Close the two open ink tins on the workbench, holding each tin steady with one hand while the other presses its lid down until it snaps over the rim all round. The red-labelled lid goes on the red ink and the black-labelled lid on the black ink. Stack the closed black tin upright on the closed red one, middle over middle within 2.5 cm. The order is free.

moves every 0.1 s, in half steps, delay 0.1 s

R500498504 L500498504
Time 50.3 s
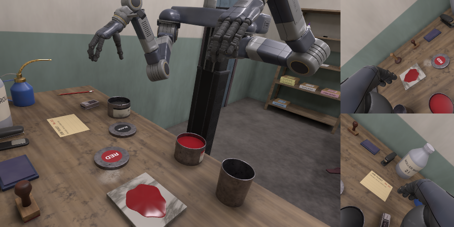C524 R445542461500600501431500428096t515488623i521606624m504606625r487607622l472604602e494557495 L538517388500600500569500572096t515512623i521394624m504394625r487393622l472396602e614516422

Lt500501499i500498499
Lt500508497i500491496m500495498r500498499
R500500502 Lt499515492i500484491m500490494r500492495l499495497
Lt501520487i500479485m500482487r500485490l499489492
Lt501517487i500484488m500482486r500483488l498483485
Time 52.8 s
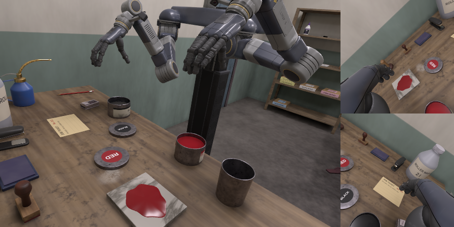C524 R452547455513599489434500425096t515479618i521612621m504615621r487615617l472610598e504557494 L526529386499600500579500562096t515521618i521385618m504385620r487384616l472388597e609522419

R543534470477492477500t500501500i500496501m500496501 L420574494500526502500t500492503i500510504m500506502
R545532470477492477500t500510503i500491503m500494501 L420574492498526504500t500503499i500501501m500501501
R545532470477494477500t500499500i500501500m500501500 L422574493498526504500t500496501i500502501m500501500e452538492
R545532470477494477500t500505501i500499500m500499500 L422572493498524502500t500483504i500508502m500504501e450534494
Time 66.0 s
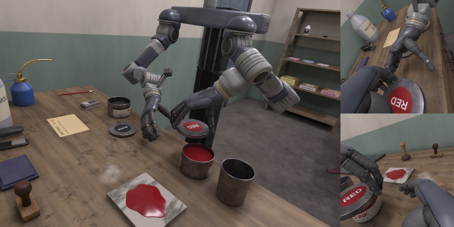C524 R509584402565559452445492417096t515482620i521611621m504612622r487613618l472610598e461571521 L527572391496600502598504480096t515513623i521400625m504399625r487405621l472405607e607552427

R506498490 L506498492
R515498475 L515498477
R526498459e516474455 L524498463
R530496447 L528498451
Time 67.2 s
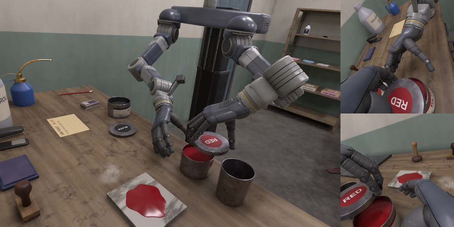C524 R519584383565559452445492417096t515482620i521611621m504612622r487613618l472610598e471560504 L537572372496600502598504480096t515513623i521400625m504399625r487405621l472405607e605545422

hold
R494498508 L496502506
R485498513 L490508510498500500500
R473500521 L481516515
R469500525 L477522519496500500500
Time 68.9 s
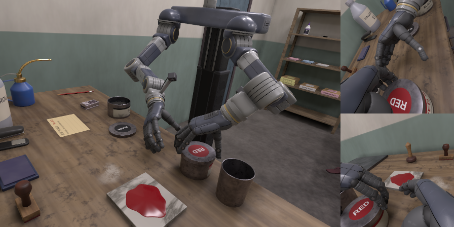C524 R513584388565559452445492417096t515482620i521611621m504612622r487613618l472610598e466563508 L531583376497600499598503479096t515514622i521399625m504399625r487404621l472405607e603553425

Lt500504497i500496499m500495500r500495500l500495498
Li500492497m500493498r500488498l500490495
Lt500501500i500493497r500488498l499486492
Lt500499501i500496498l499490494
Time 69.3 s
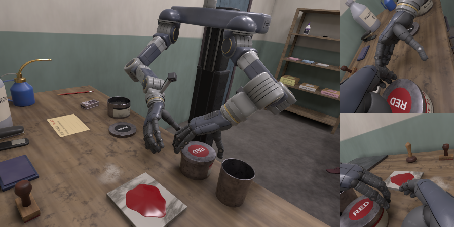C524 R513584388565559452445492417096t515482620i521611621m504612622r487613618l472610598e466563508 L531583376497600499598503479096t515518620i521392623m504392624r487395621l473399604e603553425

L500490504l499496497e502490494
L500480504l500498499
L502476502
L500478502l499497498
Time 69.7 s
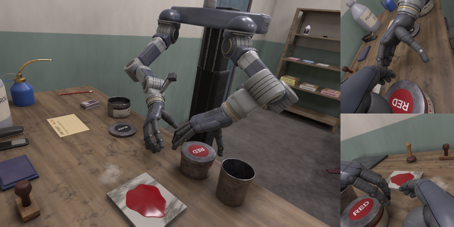C524 R513584388565559452445492417096t515482620i521611621m504612622r487613618l472610598e466563508 L531581376497600499598503479096t515516621i521390622m504390623r487389620l472393601e604551425

L500486504
Li500501500l500500499
hold
hold
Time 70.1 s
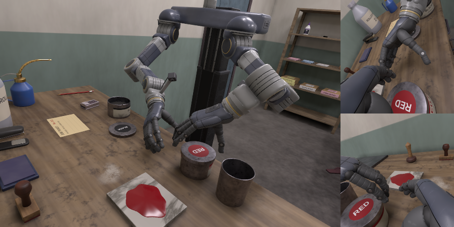C524 R513584388565559452445492417096t515482620i521611621m504612622r487613618l472610598e466563508 L531579376497600499598503479096t515516621i521391622m504390623r487389620l472393601e604550424

R508502498e502490490 Lt500492504i500506504m500509502r500509502l500507504
R516506491 L500500502t500489504i500508504m500512502r500513502l500510506
R533512479 L500500500500500498500t500489503i500509503m500511501l500511505
R545518470t500503502i500496502m500497502r500498502l500493505 L502502500502500498500t500492501i500509501m500512500r500511500l500509504
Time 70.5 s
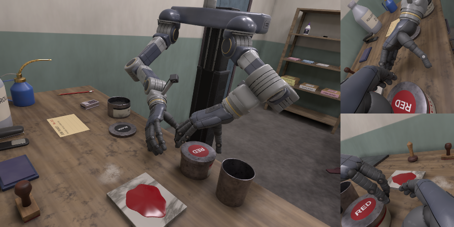C524 R515585386565559451445491417096t515482620i521611621m504612622r487613618l472610598e467562507 L531579376497600499598503479095t515508624i521397625m504399625r487399621l473403606e604550424

R547520468t500511504i500489504m500489503r500490504l501487508 L502502500502500498500i500512500m500512500r500512500
R539518472t500512504i500489504m500489503r500489503 L500502500500500498500t500490500i500511500m500505500r500505500
R531516479t500510503i500491503m500490502r500489502l500493504 L500500500500500498500t500491500i500504500m500504500r500505500
R523514487i500492501m500494501r500489500 L500500502500500498500t500496500i500503500r500502500
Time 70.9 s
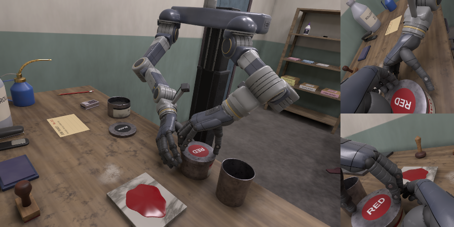C524 R525590379565559452446492416094t515492624i521601625m504602625r488603621l473598606e477559500 L531580375499600500598501479073t515499625i521411625m504410625r487410622l473410609e603550424

R512508493t500502500m500495500r500495500l500497501 Lt500496500
R508506496t500491498i500501500m500496500r500495500l500498501 Li500502500
Rm500495500 Lt500492500i500504500m500502500
Rt500507501i500498500m500501500r500496500l499500500 Lt500488500i500506500m500504500
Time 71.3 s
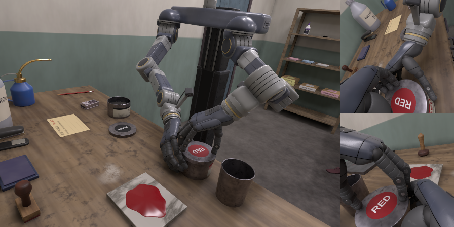C524 R527592377565559452445492417093t515489623i521598626m504595625r488594622l473593608e482558497 L531580375499600500598501479068t515495625i521413625m504412625r487412621l473410609e603549423

Rt501515503i500493500m500501500l500499500 L500500504t500488500i500506500
Rt501519503i500492501m500499500 Li500503500
Ri500493501m500498500 Lt500498500i500499500m500499500
Ri500492501m500498500r500499500 L498504502t500501500i500498500
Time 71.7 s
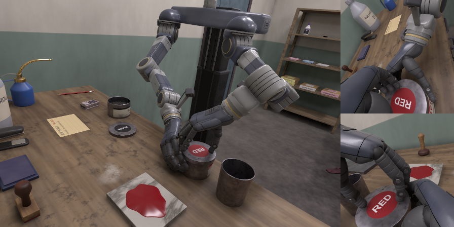C524 R528592377565559452445492417086t515495624i521596625m504594625r488591621l472592608e482558497 L531579375500600500598500479054t515486625i521418625m504416625r487412621l473410609e603549423

R500498502t500512502i500490501 L500510502t501503500i500497500
Rm500498500 L502516504t501504500
L502524504i500497500m500499500
L502530504t501505500
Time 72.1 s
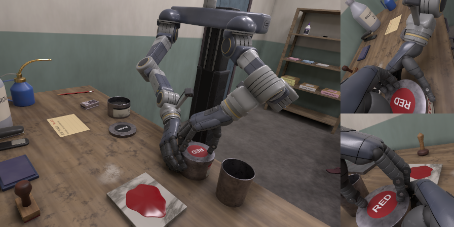C524 R527592377565559452445492417085t515496625i520597625m504595625r488591621l472592608e482558497 L531580375499600499598501479055t514486624i521417625m504414625r487412621l473410609e603550423

Ri501491501 L504534504
L504534502
L504534502
Rt500509501 Lt502505501
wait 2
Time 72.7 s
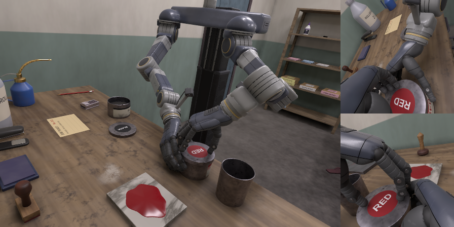C524 R527592377565559452445492417085t515497625i520598625m504595625r488591621l472592608e483557497 L531580375499600499598501479056t513487624i521418625m504414625r487412621l473410609e602550423

Rt500504501i500495501m500498500 L504528502
Rt500500501i499500500m499500500 L504516502t502506501i500495501m500499501
Rt500499500i500502500m500502500r500502500l500502500 L504496504t501512500i500489500m500492500r500494500l499494498
Rt500498500i501503500m500503500r500503500l500503499 L504474504t501524498i501478497m500483499r500482498l500489495e504486496
Rt500498499i501504500m501504500r500505500l500504499 L502464504t501524496i501474495m500477497r500481497l499480489e504480494
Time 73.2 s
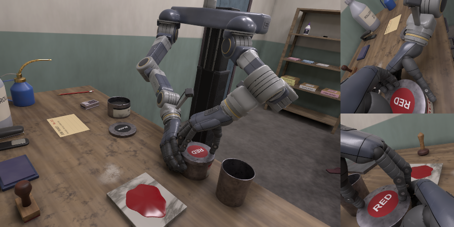C524 R527593376565559452445492417090t515494625i520600624m504597625r488591622l472594608e483558497 L531579375500600500598500479070t515495624i521410626m504410625r487408622l472407608e602550423

R500494506t501494498i501508499m500510500r500512500l500508496 L502468506t501520495i500481495m500480496r500483496l500484491
R491492512t500483492i501516493m500517495r500521495l500518489 L500482506r500489497
R481490519t500479490i501522487m500522489r500523491l500521485 Li500496498
R458482536t498482490i500516489r500515492l499516488e449516530 Lt500502499i500497499l500498499
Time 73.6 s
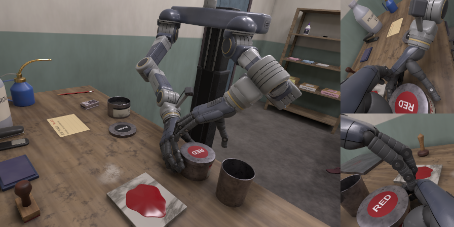C524 R526591377565559452445492417096t515483620i521614620m504611623r488609619l472606601e482558498 L532574375499600500598501479096t515518619i521388620m504387621r487387618l472390598e603547422

R440468553t498491494i500507494m500510493r500510494e426520547 L496498504i500499500
R427460569496498500500t500497497i500500499r500507496l499504496e417524560 L483498513500498500500
R427454575492496498500l499504496e421520571 L471496525i500501500
R429454577490494498500r500502498l499504496e427514573 L458498536500496502500
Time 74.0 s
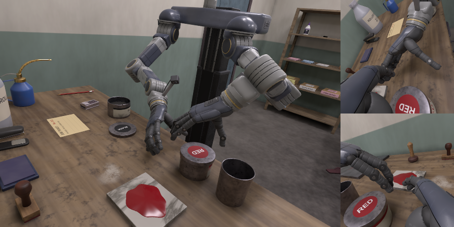C524 R513584389565558450446490417096t514470613i521624612m504624614r487624611l472617593e468563507 L529574377499600500598501480096t515519619i521386620m504386621r487386617l472390598e603547422

R433454577490494498500e431508573 L448500542500494502500
R435458577490494498500e435500575 L442500543500494500500
R435460577490494498500e437492577 L440498545500494502500
R432472579e440486579 L442498547500494502500
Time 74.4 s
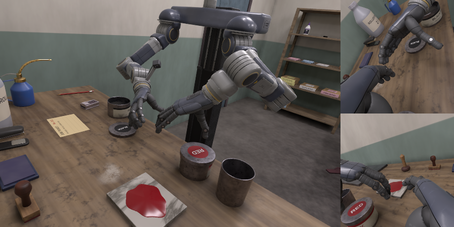C524 R496573406568552448448483416096t515470612i521624612m504625614r487625610l471620589e450566529 L516574386498600500599502485096t515519619i521387620m504386621r487386617l472390598e599550422

R430484581496496500500 L442500547500494502500
R428492583 L440498545500494502500
R426498583 L440498545502494502500
R426500583 L440498545502494502500e470498491
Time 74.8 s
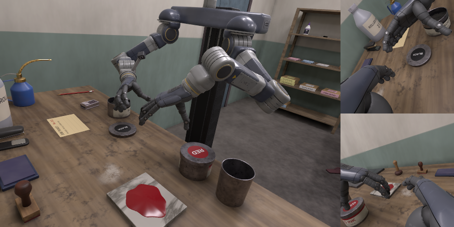C524 R483571421569551448450482416096t515470612i521624612m504625614r487625610l471620589e442564543 L504574394497600501599503489096t515519619i521387620m504386621r487386617l472390598e595551422

R424500583 L442500545500494502500
R424500583 L442498545500494502500
R426500583e510506585 L442498547500494502500
R428500583 L442500545500494500500
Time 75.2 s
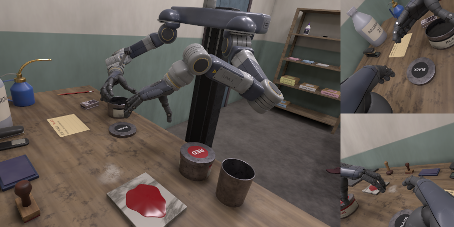C524 R466571439569551448450482416096t515470612i521624612m504625614r487625610l471620589e437561563 L491574404496600501600504493096t515519619i521387620m504386621r487386617l472390598e589551420

R428498581 L442500545500494500500
R431500577 L442498543500494502500
R437502571502500500500e524510547 L442498543500494502500e456492494
R452510554e517506533 L444500544500494502500e456490496
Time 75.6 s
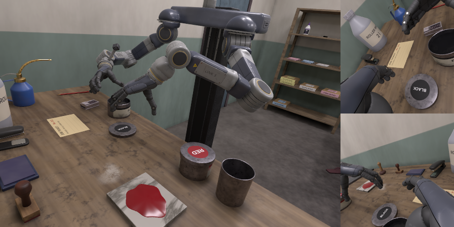C524 R451571456569550448450482416096t515470612i521624612m504625614r487625610l471620589e444565578 L478574413496600501600504498096t515519619i521387620m504386621r487386617l472390598e579551419

R464520538e515510517 L450504540500494502500e458496498
R471536527e520518507 L465514526500496502500e470504503
R473546523e520522501 L479526515
R477544519e518520499 L492534508
